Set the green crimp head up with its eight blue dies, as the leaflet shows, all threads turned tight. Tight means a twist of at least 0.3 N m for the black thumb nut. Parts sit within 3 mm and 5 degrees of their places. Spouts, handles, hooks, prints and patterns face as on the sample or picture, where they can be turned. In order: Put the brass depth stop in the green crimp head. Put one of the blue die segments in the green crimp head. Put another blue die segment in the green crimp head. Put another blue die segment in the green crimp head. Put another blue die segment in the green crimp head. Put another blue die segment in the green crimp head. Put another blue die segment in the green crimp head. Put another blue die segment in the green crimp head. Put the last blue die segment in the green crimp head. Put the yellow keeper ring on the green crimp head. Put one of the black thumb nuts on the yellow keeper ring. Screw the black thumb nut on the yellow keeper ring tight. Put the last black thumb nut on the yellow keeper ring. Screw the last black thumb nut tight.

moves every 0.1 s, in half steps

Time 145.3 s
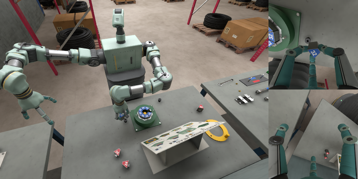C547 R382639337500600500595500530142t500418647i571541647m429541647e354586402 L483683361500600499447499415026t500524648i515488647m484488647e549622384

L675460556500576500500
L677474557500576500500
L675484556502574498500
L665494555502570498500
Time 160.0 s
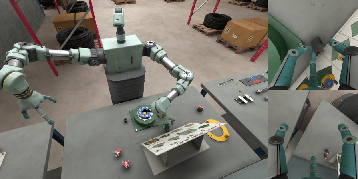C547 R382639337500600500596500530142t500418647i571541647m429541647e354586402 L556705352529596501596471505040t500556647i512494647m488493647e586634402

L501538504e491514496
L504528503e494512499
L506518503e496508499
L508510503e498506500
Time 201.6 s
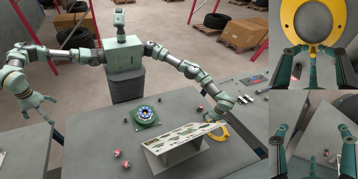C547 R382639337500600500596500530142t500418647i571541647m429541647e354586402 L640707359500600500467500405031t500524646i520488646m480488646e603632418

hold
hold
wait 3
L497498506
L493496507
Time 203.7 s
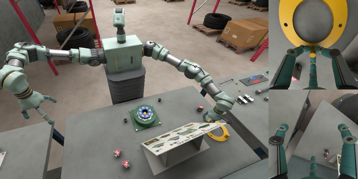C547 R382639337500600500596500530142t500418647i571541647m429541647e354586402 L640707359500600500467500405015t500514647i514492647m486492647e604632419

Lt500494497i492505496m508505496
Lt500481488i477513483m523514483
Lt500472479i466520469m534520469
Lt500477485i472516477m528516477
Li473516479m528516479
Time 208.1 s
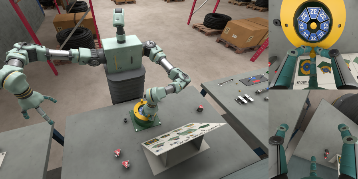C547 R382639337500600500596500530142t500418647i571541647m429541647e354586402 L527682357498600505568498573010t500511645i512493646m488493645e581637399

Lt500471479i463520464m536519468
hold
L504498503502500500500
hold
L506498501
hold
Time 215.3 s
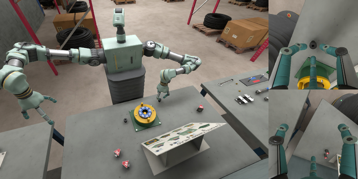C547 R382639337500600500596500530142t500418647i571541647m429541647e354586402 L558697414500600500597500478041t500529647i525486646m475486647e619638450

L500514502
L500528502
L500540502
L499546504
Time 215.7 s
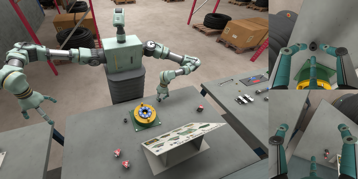C547 R382639337500600500596500530142t500418647i571541647m429541647e354586402 L558701414500600500598500478041t500529647i525486646m475486647e618640450

L499542504
L500532502
L500522502
hold
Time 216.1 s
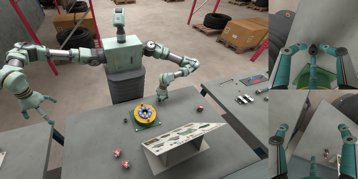C547 R382639337500600500596500530142t500418647i571541647m429541647e354586402 L558706414500600500597500478041t500529647i525486646m475486647e617644450

hold
L502500502
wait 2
Lt500494500i496502500m504502500
hold
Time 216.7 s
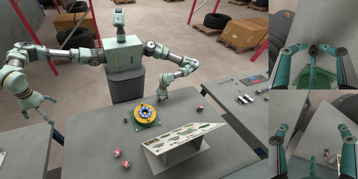C547 R382639337500600500596500530142t500418647i571541647m429541647e354586402 L558707414500600500597500478040t500528647i524486646m476486647e617644451

Lt500494500m504502500
Lt500494500i496502500m504503500
Lt500494500i496502500m504503500
Lt500494500i496502500m504503500
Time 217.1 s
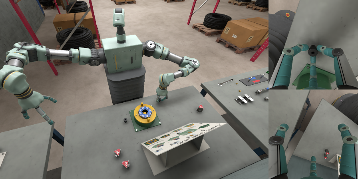C547 R382639337500600500596500530142t500418647i571541647m429541647e354586402 L558707414500600500597500478027t500520647i520489646m481489647e617644451

Lt500494500i496502500m505502500
Lt500498499i499501499m502501499
Lt500486493i483510491m517510490
Lt500475484i469518478m531519477
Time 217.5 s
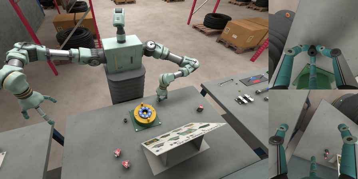C547 R382639337500600500596500530142t500418647i571541647m429541647e354586402 L558707414500600500597500478023t500517647i518489646m482489647e617644451

Lt500467477i461523467m539523466
hold
Lt500471481i465521471m536521470
Lt500477486i471518479m530518478
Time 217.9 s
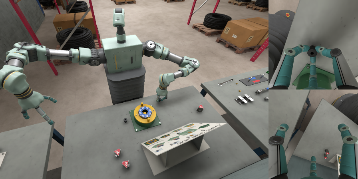C547 R382639337500600500596500530142t500418647i571541647m429541647e354586402 L558707414500600500597500478021t500515646i517490646m483490646e617644451

Lt500478487i472517480m528518480
hold
Lt500478487
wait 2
L500488502
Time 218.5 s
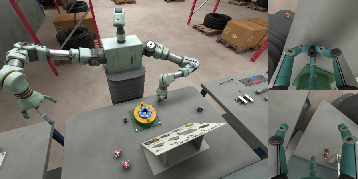C547 R382639337500600500596500530142t500418647i571541647m429541647e354586402 L558707414500600500597500478021t500516646i517489646m483490646e617644451

L498474500500498498500
L492448488500488500500
L485424471500472500500
L470402444500448500500
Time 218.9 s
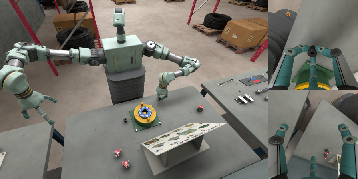C547 R382639337500600500596500530142t500418647i571541647m429541647e354586402 L557702412500600500598500482021t500516646i517489646m483490646e617642448

L456388419500426500500
L443386398500410500500
L436394385500400500500t500477486i470518478m531517478
L433424380500398500500t500474483i467520474m534519473
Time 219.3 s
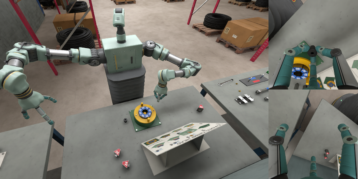C547 R382639337500600500596500530142t500418647i571541647m429541647e354586402 L550686398500600500597500523021t500515646i517490646m483490646e611638431

L433458380500402500500t500471481i464522470m537521469
L443490400500418500500t500470479i463522467m538522467
L457510423500438500500
L476514455500462500500t500472482i465521471m536521471
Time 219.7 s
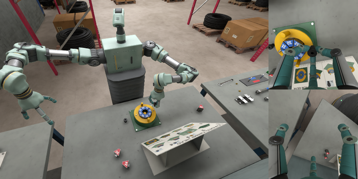C547 R382639337500600500596500530142t500418647i571541647m429541647e354586402 L541681383500600500579500561020t500515645i517490646m483490646e600639416

Lt500478487i470518478m530518478
Lt500479488i472517480m529517480
L500500500498496502500
hold
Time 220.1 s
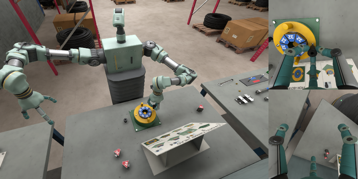C547 R382639337500600500596500530142t500418647i571541647m429541647e354586402 L539683379500600501571500570021t500516646i517490646m483490646e598641414

hold
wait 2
L501500504
L501502504500496500500
L501506504498492500500
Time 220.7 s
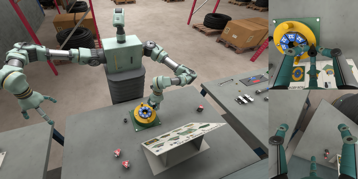C547 R382639337500600500596500530142t500418647i571541647m429541647e354586402 L539683379499600500571501570021t500516646i517490646m483490646e598641414

L502510502498488500500
L500514502496488499500
L500514502498486500500
L500514502498488500500
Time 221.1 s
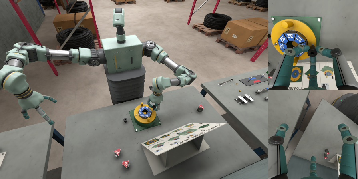C547 R382639337500600500596500530142t500418647i571541647m429541647e354586402 L539685379500600499566501575021t500516646i517490646m483490646e598643415

L502514502498488500500
L502514502498490500500
L501514504500490500500
L501514504500490500500
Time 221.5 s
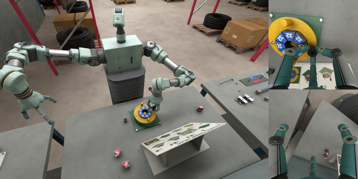C547 R382639337500600500596500530142t500418647i571541647m429541647e354586402 L539688379500600498562502579021t500516646i517490646m483490646e597645415

L502514502500490500500
L502512502500490500500
L502508502
L500504502
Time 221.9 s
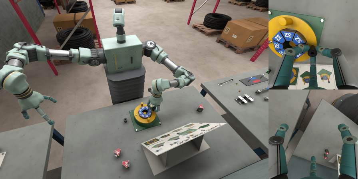C547 R382639337500600500596500530142t500418647i571541647m429541647e354586402 L539690379500600498558501582021t500516646i517490646m483490646e597647416

Lt500475485i468518476m532519475
L502498502500502500500t500471481i463520469m536522469
Li464520470
hold
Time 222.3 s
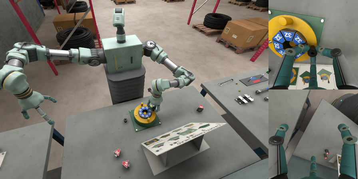C547 R382639337500600500596500530142t500418647i571541647m429541647e354586402 L539690379500600498558501582021t500516646i517490645m483490646e597647416

hold
hold
hold
L500498500500542500500t500476486i469518477m531518477
L500498500500586500500t500482490i475514484m525515484
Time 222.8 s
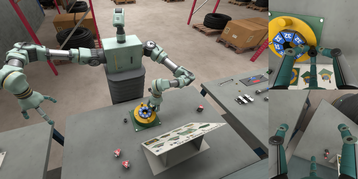C547 R382639337500600500596500530142t500418647i571541647m429541647e354586402 L539690379500600499564501577021t500516646i516489645m483491646e597646416

L500498500500624500500t500485493i480512488m521512488
L500498500500642500500m522512487
L498498500500648498500m522511487
L498498500502650498500t500483491i479513487m523511486
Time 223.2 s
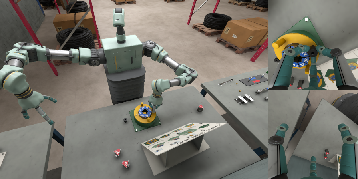C547 R382639337500600500596500530142t500418647i571541647m429541647e354586402 L539689378500600499599500517022t500517647i516490646m482492646e599640415

L498498500502652498500
L498498500502652500500i480512487m523510487
L498498500502652500500
L498498502502652502500t500484492i480511488m521510488
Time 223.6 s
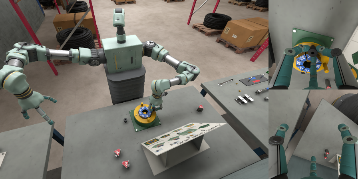C547 R382639337500600500596500530142t500418647i571541647m429541647e354586402 L539690378501600500582500443022t500517646i517490646m483491646e599632413

L500498502500652502500
L500498502500652502500
L500498502500652502500
L499498504500652500500i481511489m520510489
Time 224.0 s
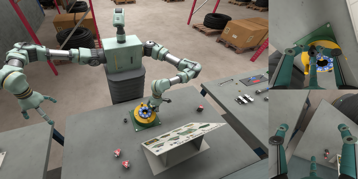C547 R382639337500600500596500530142t500418647i571541647m429541647e354586402 L539690378500600500518500402022t500517646i517490646m483491646e600626412

L499498504500652500500t500486493i483510490m518509490
L501498504500650500500t500488495i485510492m517508492
L502498502500650500500t500489495i487508493m515506493
L502498502502650500500
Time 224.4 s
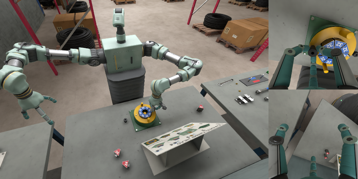C547 R382639337500600500596500530142t500418647i571541647m429541647e354586402 L538690378500600500444500417022t500517646i517490646m482491646e599619412

L502498502502652500500
L504500503500652500500i486509493m516507492
L504500503500652502500t500488494i485510491m517508491
L504498503500652502500t500486494i483511491m519509490
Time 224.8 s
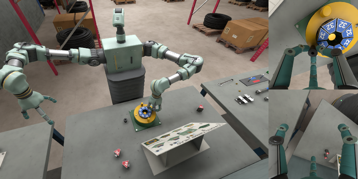C547 R382639337500600500596500530142t500418647i571541647m429541647e354586402 L538690378500600500402500480022t500517646i517490646m482491646e598613411

L504498501500652500500t500484492i482512489m521510488
L504498501500652500500
L504498501500652500500
L504498499500652500500m521509489
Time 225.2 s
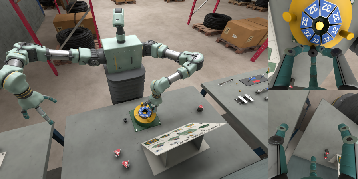C547 R382639337500600500596500530142t500418647i571541647m429541647e354586402 L538690378500600500417500555022t500517647i517491645m482491646e597608410

L504498499500652500500
L504498499500650500500
L502498498500650502500
L502498498500644502500
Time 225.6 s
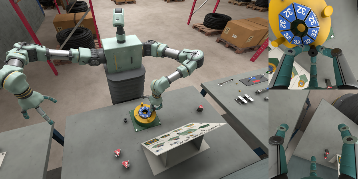C547 R382639337500600500596500530142t500418647i571541647m429541647e354586402 L538690379500600501478499598022t500518647i517491645m483491646e595603410

L502498498500610502500
hold
L502498498498530500500
hold
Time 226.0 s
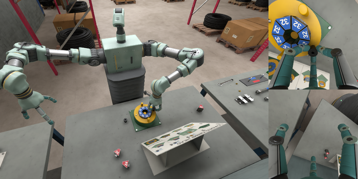C547 R382639337500600500596500530142t500418647i571541647m429541647e354586402 L539690379500600501516499599022t500518647i517491645m483491646e594601409

L500498498
hold
Lt500488495i486508493m515507493
Lt500496498i495503498m505503498
L500496498t500501500i501500500m499500500
Lt500502500i502499500m498499500
L500494498498496500500t500502500i503498500m498498500
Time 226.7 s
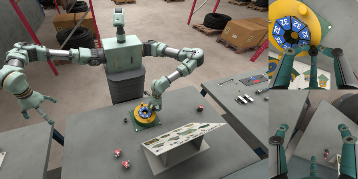C547 R382639337500600500596500530142t500418647i571541647m429541647e354586402 L539690378500600500517500599026t500520647i519491646m481491646e594601409

L502494500500480500500t500503500i503497500m497497500
L502496502500456500500t500506499i504497500m496497500
L502496502500418500500t500506499i502498501
L501496504500384500500t500504499m498498500
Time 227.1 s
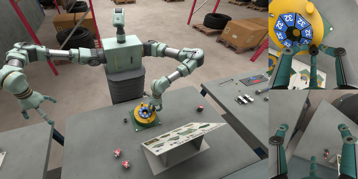C547 R382639337500600500596500530142t500418647i571541647m429541647e354586402 L538689378500600500500500600035t500526647i522488646m478488646e594601409

L501496504498360500500t500501500i500499501
L502496502498350500500t500499500i500499500
L502496502498344500500
L502496502500342500500
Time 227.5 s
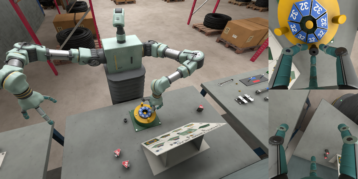C547 R382639337500600500596500530142t500418647i571541647m429541647e354586402 L539689378500600500434500575037t500527646i523487647m477487646e596605410

L502496502500342500500
L501498504500342500500
L501498504498342500500
L499498504498342500500
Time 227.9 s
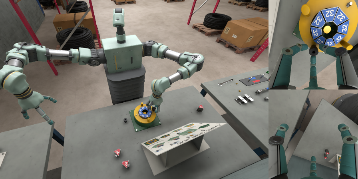C547 R382639337500600500596500530142t500418647i571541647m429541647e354586402 L539689378500600500401500513037t500527646i523487647m477487646e598611411

L500498502498342500500
L502498502500342500500
L502498502500342500500
L502498502500342500500
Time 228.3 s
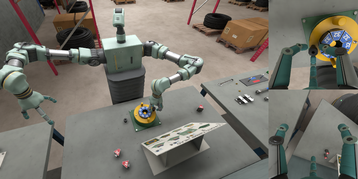C547 R382639337500600500596500530142t500418647i571541647m429541647e354586402 L539689378500600500422500437037t500527646i523487647m477487646e599616412

L501498504500342498500
L501498504500342498500
L501498504500342498500
L502498502500342500500
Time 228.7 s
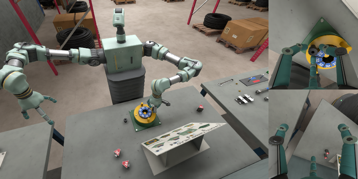C547 R382639337500600500596500530142t500418647i571541647m429541647e354586402 L539689378500600500502500400037t500527646i523487647m477487646e600623412

L500498502498342500500
L502498502498342500500
L502498502498342500500
L502498502500342500500
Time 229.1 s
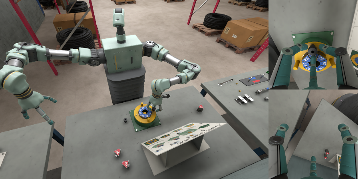C547 R382639337500600500596500530142t500418647i571541647m429541647e354586402 L539689378500600500574500432037t500527646i523487647m477487646e600629413

L502498502500342500500
L500498502500342500500
L499498504500342498500
L499500504500342498500
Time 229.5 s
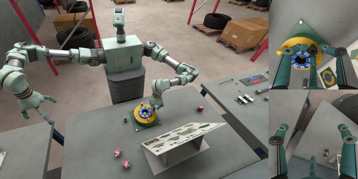C547 R382639337500600500596500530142t500418647i571541647m429541647e354586402 L539689378500600500600500507037t500527646i523487647m477487646e599637414

L501502504500342500500
L502502502500350500500
L502502502500386500500
hold
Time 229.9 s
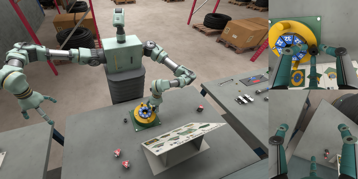C547 R382639337500600500596500530142t500418647i571541647m429541647e354586402 L539689378500600500567500574037t500527646i523487647m477487646e597644414

hold
hold
hold
hold
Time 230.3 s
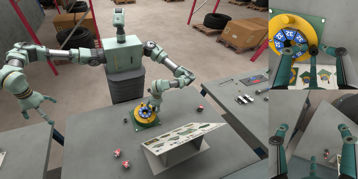C547 R382639337500600500596500530142t500418647i571541647m429541647e354586402 L538689378500600500556500583037t500527646i523487647m477487646e597645414

Lt500496500i496502500m503502500
Lt500495500
Li496502500m504502500
Lt500495500i496503500m504502500
Lt500495500i496503500m504502500
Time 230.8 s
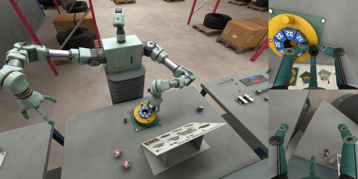C547 R382639337500600500596500530142t500418647i571541647m429541647e354586402 L538689378500600500556500583028t500522647i519489647m481489646e597645414

Lt500501500i496503500m504502500
Lt500501500i499500500
L502498502t500495498i495503497m503502498
Lt500488495i487507493m511506494
Lt500482493i480511489m518510490
Lt500482492i479512488m519511489
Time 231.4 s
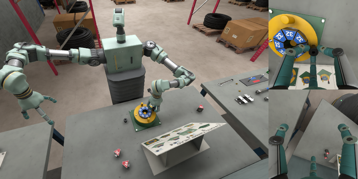C547 R382639337500600500596500530142t500418647i571541647m429541647e354586402 L539689378500600500556500583023t500520646i516491646m484490646e597645414

hold
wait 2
L502496502498506500500
L502498502498544500500
L502498502498588500500
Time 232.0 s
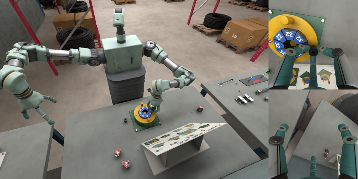C547 R382639337500600500596500530142t500418647i571541647m429541647e354586402 L539689378500600500559500580022t500519646i516490646m484491646e597645414

L502498502500626500500
L502498502500644500500
L502498500500652502500
L502498500500656502500
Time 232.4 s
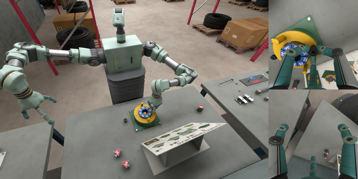C547 R382639337500600500596500530142t500418647i571541647m429541647e354586402 L538689378501600500593499535022t500519646i515490646m484491646e598638414

L502498500500656502500
L502498500500658500500
L502498500500656500500m520510489
L502498500500658500500
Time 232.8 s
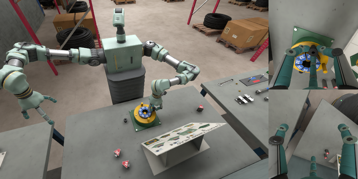C547 R382639337500600500596500530142t500418647i571541647m429541647e354586402 L539689378500600500586500449022t500519646i516490646m484491646e599631413

L502498500500656502500
L502498500500656502500
L502498500500656502500
L500498500500658500500
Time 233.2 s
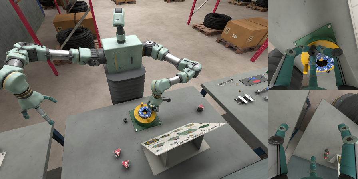C547 R382639337500600500596500530142t500418647i571541647m429541647e354586402 L539690378500600500523500403022t500518646i515489646m484490646e600624412

L500498500500658500500m519510489
L500498500500658500500
L502498500500658500500
L502498502500658502500
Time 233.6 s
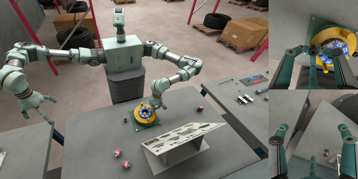C547 R382639337500600500596500530142t500418647i571541647m429541647e354586402 L539690378500600500454500411022t500518646i515489646m484490646e599618411

L502498502500656502500
L502498502500656502500i481514488m521510488
L502498502500656500500
L502498502500658500500t500487494i484513490m519508490
